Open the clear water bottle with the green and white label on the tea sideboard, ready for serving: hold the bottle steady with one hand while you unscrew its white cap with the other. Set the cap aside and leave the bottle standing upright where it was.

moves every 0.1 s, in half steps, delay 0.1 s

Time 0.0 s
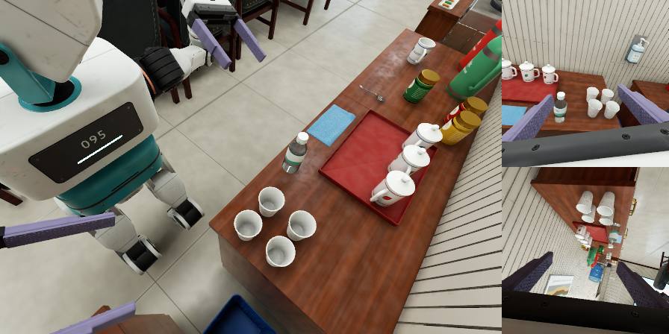C558 R460591267583540538452516586128e359621220 L503590380562536430437469429128e465636456

hold
R500504500 L500504500
R500514500e500514500 L500514500e500514500
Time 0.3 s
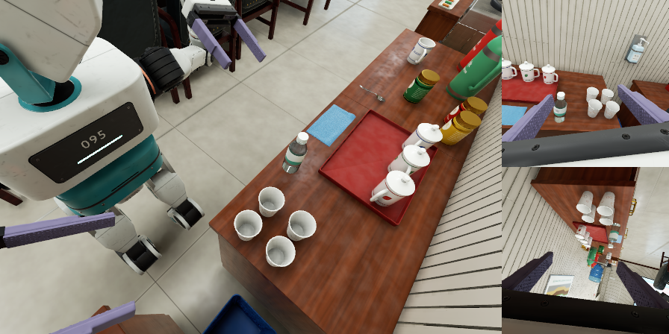C558 R460592267583540538452516586128e359621220 L503591380562536430437469429128e465636456

R500526500e502528499 L500526500e503526501
R500538500e502538499 L500536500e501536502
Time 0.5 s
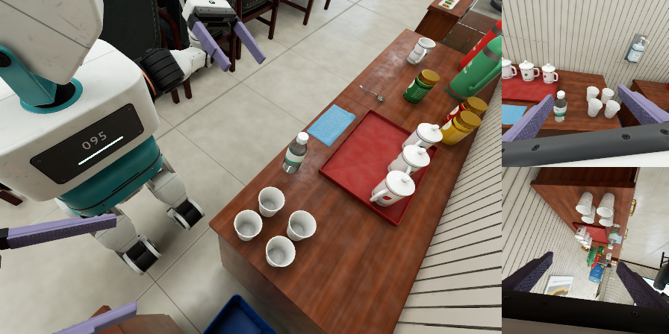C558 R460596267583540538452516586128e359624220 L503595380562536430437469429128e465639456

R500546500e496544501 L500546500e496546500
R500552500e494548502 L500552500e492554497
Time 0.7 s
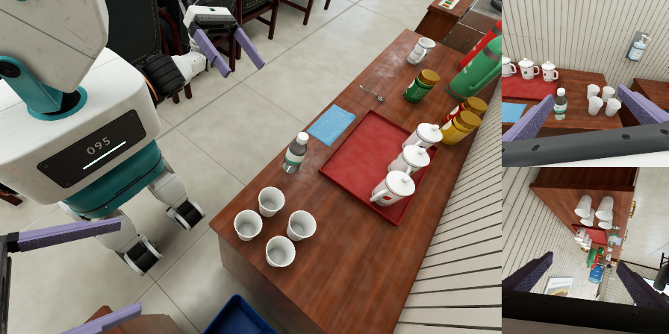C558 R460600267583540538452516586128e358629221 L503599380562536430437469429128e464644455

R500546500e496544501 L500546500e497548497
R500540500e500538500 L500540500e500540500
